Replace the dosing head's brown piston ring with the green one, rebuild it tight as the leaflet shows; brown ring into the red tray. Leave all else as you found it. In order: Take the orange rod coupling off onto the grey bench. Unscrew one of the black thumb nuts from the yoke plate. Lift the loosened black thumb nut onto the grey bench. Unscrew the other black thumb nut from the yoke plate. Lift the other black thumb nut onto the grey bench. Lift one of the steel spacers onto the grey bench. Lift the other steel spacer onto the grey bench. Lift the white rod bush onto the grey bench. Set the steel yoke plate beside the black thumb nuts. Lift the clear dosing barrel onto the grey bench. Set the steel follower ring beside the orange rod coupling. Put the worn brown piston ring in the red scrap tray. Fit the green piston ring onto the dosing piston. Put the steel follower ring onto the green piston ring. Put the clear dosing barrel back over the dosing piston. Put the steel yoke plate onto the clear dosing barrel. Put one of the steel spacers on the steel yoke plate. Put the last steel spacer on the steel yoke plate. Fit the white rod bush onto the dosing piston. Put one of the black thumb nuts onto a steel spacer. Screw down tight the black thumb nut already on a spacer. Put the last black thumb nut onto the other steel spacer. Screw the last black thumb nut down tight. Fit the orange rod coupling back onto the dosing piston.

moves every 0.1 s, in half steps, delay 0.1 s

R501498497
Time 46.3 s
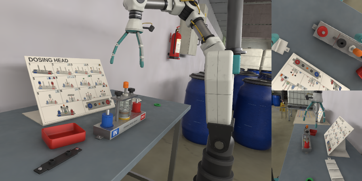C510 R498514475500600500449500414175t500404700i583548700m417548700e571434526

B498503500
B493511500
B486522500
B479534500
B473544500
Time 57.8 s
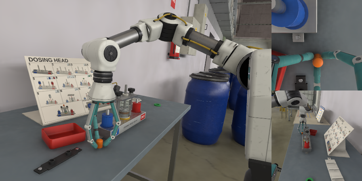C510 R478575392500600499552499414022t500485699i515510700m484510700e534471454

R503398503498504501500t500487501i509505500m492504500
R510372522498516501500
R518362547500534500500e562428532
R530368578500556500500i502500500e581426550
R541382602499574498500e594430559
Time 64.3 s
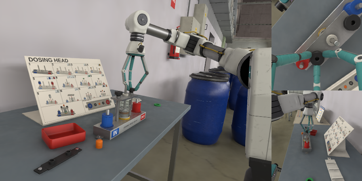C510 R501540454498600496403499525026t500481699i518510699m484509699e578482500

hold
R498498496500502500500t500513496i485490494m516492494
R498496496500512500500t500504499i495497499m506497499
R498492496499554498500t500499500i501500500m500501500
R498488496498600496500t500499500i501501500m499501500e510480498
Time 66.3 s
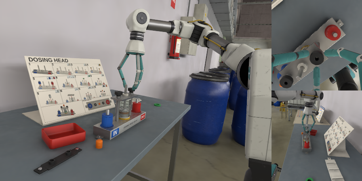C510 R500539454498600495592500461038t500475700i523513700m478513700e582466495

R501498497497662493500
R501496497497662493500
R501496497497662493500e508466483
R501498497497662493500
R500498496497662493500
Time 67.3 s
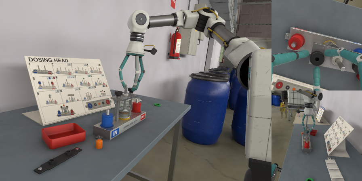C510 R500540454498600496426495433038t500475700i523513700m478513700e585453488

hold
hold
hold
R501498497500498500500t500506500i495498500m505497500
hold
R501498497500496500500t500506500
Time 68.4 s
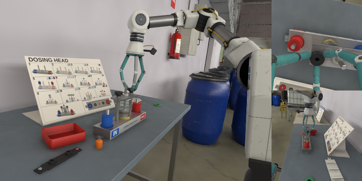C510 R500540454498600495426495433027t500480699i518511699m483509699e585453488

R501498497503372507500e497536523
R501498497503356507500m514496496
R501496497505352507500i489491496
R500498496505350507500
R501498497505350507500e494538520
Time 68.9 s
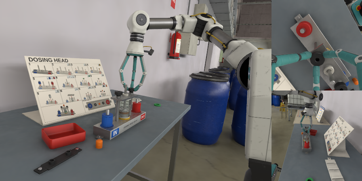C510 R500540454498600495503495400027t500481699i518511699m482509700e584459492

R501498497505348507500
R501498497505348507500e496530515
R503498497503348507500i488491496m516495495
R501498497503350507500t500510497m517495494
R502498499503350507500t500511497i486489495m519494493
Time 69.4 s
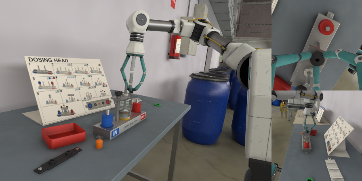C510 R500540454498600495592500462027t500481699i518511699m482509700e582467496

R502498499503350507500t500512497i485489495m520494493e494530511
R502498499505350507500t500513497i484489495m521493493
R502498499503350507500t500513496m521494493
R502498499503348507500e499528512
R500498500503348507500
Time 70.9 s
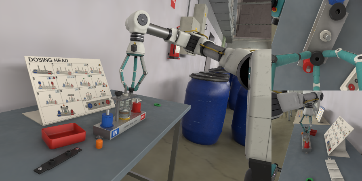C510 R501540454498600496409500541026t500481699i519510699m484509699e579481500

Ri482490493m518494494
hold
hold
R498498496500498500500
hold
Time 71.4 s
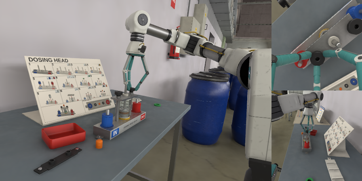C510 R501540454498600496401498516026t500481699i519510699m485510699e578483500

hold
hold
R498498495500504500500t500507498i491495497m509497497
R498496495500512500500t500499500i500500501m500500501
R498492495499552498500i501500500m499500500
R498488496498594496500t500499500i501501500m499501500e507482497
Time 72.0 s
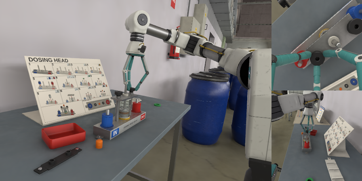C510 R501540454498600496402499518029t500479699i520510700m483510699e578482500

R500490496498630495500t500499499i502501499m499501499e509476496
R500492496498644495500t500498500i503502500m498501500e509476496
R500496496495650493500t500497500m497502500e510482498
R501496497495650493500t500498500i501501500m498501500
R501498497496652495500t500498500m497501500
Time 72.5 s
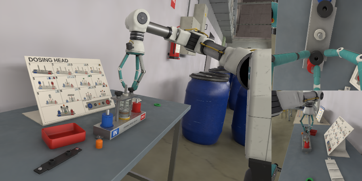C510 R500539454498600496452503587036t500476699i523512700m481512699e579478499

R501496497498652495500e513482499
R501498497497652493500
R501498497497652493500e508476494
R501498497497652493500m499500500
R501498497497650493500
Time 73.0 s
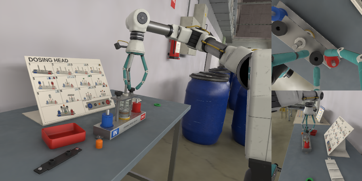C510 R500539454498600495542505590038t500475699i523512699m478513699e580474498

R501496497498650495500e510476493
R501498497498650495500
R501498497498652495500e511470491
R500498496497652493500
R500498496497652493500
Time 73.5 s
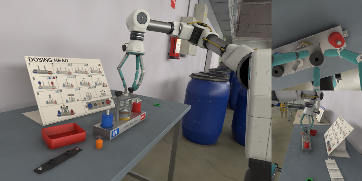C510 R500539454497600496600502499039t500475699i523512699m478512699e582467496

R501498497497652493500e506474489
R501498497497652493500
R501496497498652495500e511468486
R501496497498652495500
R501496497498650495500e510464483
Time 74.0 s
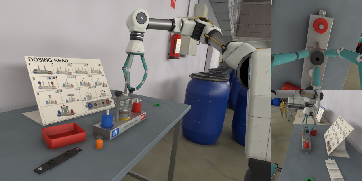C510 R500539454498600496558498418039t500475699i523512699m478512699e583463494

R501498497495650493500
R501500497495650493500
R501504497495652493500
R501508497497644493500e504468479
R500506496498606495500
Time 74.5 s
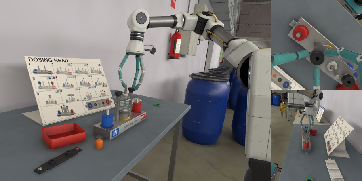C510 R500539454498600495449495414039t500475699i523512699m478512699e585455489

R501502497499560498500
R501500497500524500500
hold
R501498497
hold
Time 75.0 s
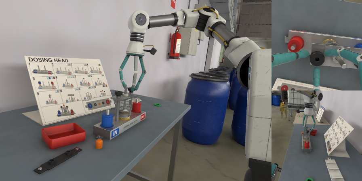C510 R500540454498600495422495438039t500475699i523512699m478512699e585452487

Rt500504500i496498500m504498500
R500498496500498500500
Rt500504500i496498500
R501498497500496500500t500504500i496498500m503498500
R501498497500496500500t500504500i495498500m503498500
R501498497500494500500t500499500i500501500m503498500
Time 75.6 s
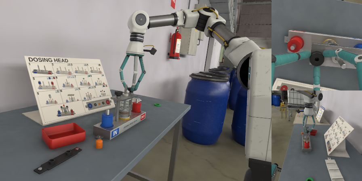C510 R500540454498600495423495437029t500479699i519510700m482510699e585452488

R501498497503470501500t500502499i496497498
R501498497503428503500t500508498i489493496m509495497
R501498497504388505500t500511497i487492496m512494496
R499498498503364507500
R499498498503354507500i489491496m513495496e496542526
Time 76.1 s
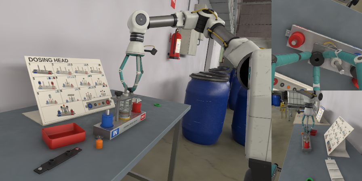C510 R501540454498600496454495412027t500481699i517511699m483509699e584457490

R499498498503352507500t500508498
R501496497505350507500t500509497i488490495m513494495
R501498497505350507500t500508498i489491496m512494496e495534518
R501498497505350507500
R501498497503352507500
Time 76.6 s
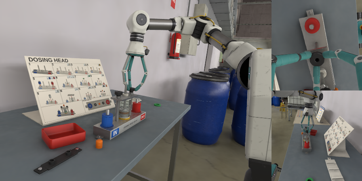C510 R500540454498600495542497409026t500481699i517511699m483509699e583462494

R501498497503352507500e494536516
R499498498503350507500m513495495
R501496497505350507500t500509497i489490496m514495495e497528512
R501498497503350507500t500511497i488489496m516494495
R501498497503350507500t500509497i490490496m515495495
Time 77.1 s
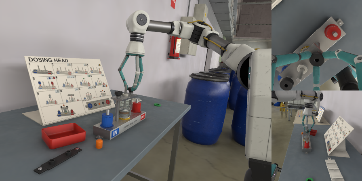C510 R500540454498600495599502490026t500481699i517510699m482509699e582469496

R499498498503350507500t500511497i488489496m516494495e496528511
R499498498503350507500t500509498i490491497m513495496
R499496498503352507500t500510497i489491496m515495495
R499498498503352507500t500512496i487489495m517493494e500526511
R499498498503350507500t500513495i485488494m518492493
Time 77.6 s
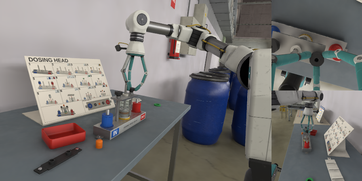C510 R501540454498600495552505585026t500480699i517510699m483509699e580475498

R499498498503350507500m518493494
R499496498503350507500i485489495e500524509
R499496498503350507500
R499496498503350507500
R498498496503350507500
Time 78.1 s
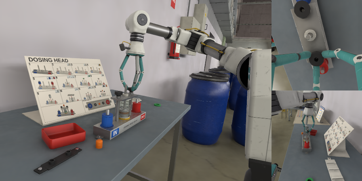C510 R501540454498600495462503593026t500480699i517509699m484509698e580478499

R498498496503350507500e496522506
R500496496502376505500
R500496496503420503500
Ri483490493m515492494
Rt500509498i488493496m510494497
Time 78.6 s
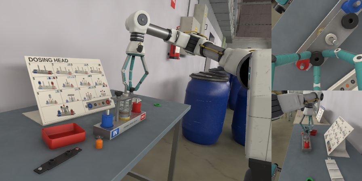C510 R501540454498600496403499524026t500480698i518509700m485510698e578482500

R501498497500496500500
hold
R501498497
Rt500507498i491495497m508496497
R501496497500502500500t500502499i497498499m503499499
R501494497500512500500t500499500i501500500m499500500
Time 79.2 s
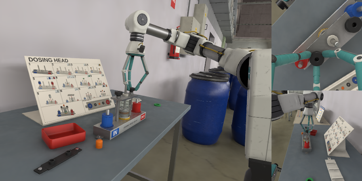C510 R500540454498600496402499521026t500480699i518509700m484509699e578482500

R501492497499552498500t500499500i501500500m499501500
R500490496498600496500t500498500i501501500m498501500e508484499
R500490496498638495500t500498500i502501500m498501500e507480497
R500492496497654493500t500497500i502502500m497501500e507480497
R501496497495660493500i503502500e507480495
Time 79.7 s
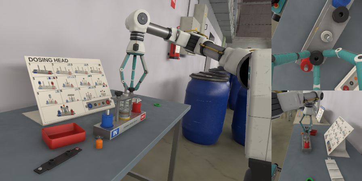C510 R500539454497600496419500559032t500477699i520510700m481511699e579480500

R499498498495662493500m498501500
R501498497497662493500i501501500m498501501
R501498497497662493500i500501500e512478497
R501498497497662493500t500499501
R501498497497662493500m500501500
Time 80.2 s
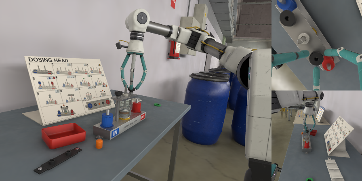C510 R500539454498600495517505598038t500475699i523512700m478512700e580476498

R503498497497662493500e513474494
R501498497497662493500
R500496496497662493500
R500496496497662493500e509472490
R501498497497664493500
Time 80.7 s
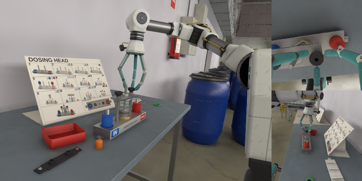C510 R500539454498600495596503528039t500474700i523513700m478513700e582470497

R501498497497664493500
R501498497497662493500e510468487
R501498497497662493500
R501498497497662493500
R500496496497662493500
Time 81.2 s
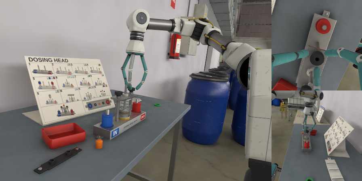C510 R500539454498600495558497419039t500474700i523513700m478513700e583462493

R501498497497662493500e507464482
R501498497497662493500
R501502497497662493500
R501506497497654493500
R499506498498614495500e504476483
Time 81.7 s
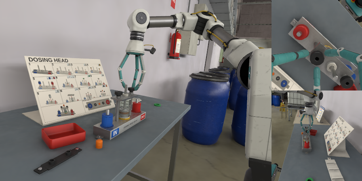C510 R501539454498600496452495412039t500474700i523513700m478513700e584454489

hold
R501500497500526500500
hold
hold
hold
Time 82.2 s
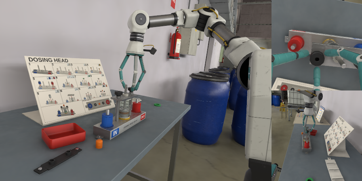C510 R500540454498600496422495437039t500474700i523513700m478513700e585452487

hold
R500498496500498500500t500506500i495497500m504497500
hold
R501498497500496500500t500506500i495497500m504497500
R501498497500496500500t500506500i499500500m505497500
R501498497500496500500t500501499
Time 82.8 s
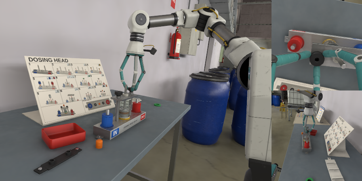C510 R500540454498600495423495436029t500480700i519511700m482510700e585452488

R501498497500488500500t500503499i496498499m502499499
R500498496501450502500t500508497i489493496m508495497
R501496497502408505500t500513496i485491495m513493495
R499496498503374507500i487491495
R499496498503360507500m514494496e494536522
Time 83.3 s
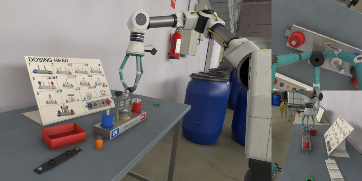C510 R500540454498600495446495416026t500481699i517511700m483509699e585454489

R499496498505356507500i487490495m514494495
R500496496505354507500m515493495
R500496496505352507500i486489495
R501496497503352507500e495538519
R501496497503352507500t500512497i486489495m516492494
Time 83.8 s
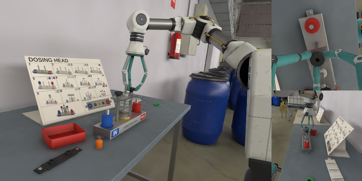C510 R500540454498600495541497409026t500482699i517511699m483510700e583461493

R501496497503352507500i486488495
R501496497505352507500m517492494e496532515
R501496497505352507500t500513496i486488494
R501496497503354507500i485487494m519492493e499528513
R502496499503354507500t500514495i484487493m520491492
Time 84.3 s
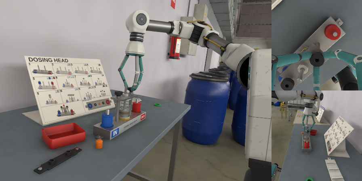C510 R500540454498600496599501487026t500481700i517510699m483509700e582468496

R502496499503352507500i484487494
R502496499503352507500i485487494e499528512
R499496498503352507500
R499496498503352507500
R499496498503352507500e494524507
